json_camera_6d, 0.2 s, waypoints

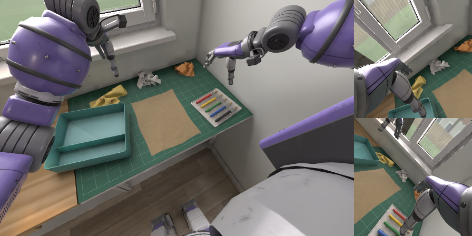R 155 -169 507, 0 45 89, -68 -65 33, 96, tips 15 -12 123, 21 106 124, 4 106 125, -13 107 122. L -230 -196 486, 0 55 83, 40 77 -51, 96, tips 15 12 123, 21 -106 124, 4 -106 125, -13 -107 122. Base. Head -23 56. Camera 602, 0 -55 -83
{"right": {"position": [0.155, -0.169, 0.507], "rotation": [-0.729, 0.612, -0.307, -0.684, -0.652, 0.327], "gripper": 0.096, "thumb": [0.015, -0.012, 0.123], "index": [0.021, 0.106, 0.124], "middle": [0.004, 0.106, 0.125], "ring": [-0.013, 0.107, 0.122]}, "left": {"position": [-0.230, -0.196, 0.486], "rotation": [0.918, -0.332, 0.217, 0.397, 0.765, -0.507], "gripper": 0.096, "thumb": [0.015, 0.012, 0.123], "index": [0.021, -0.106, 0.124], "middle": [0.004, -0.106, 0.125], "ring": [-0.013, -0.107, 0.122]}, "base": [0.000, 0.000, 0.000], "head": [-0.409, 0.983]}

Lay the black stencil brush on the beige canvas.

{"right": {"position": [0.159, -0.171, 0.564], "rotation": [-0.707, 0.639, -0.304, -0.707, -0.651, 0.275], "gripper": 0.096, "thumb": [0.015, -0.012, 0.123], "index": [0.021, 0.106, 0.124], "middle": [0.004, 0.106, 0.125], "ring": [-0.013, 0.107, 0.122]}, "left": {"position": [-0.230, -0.197, 0.485], "rotation": [0.918, -0.331, 0.220, 0.398, 0.764, -0.509], "gripper": 0.096, "thumb": [0.015, 0.012, 0.123], "index": [0.021, -0.106, 0.124], "middle": [0.004, -0.106, 0.125], "ring": [-0.013, -0.107, 0.122]}, "base": [0.000, 0.000, 0.000], "head": [-0.409, 0.983]}
